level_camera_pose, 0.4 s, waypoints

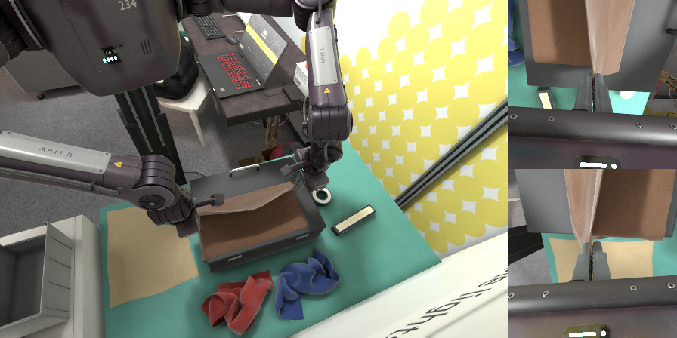R -126 638 285, 6 95 32, 35 28 -89, 2. L 171 624 387, -8 99 10, -36 -13 92, 2. Base. Camera 848, 5 82 58, 100 -6 0
R468660321506595532535528411002 L543656347492599510464487592002 B500500500

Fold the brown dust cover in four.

R471664315503593537534534412001 L545661340494599508464490593000
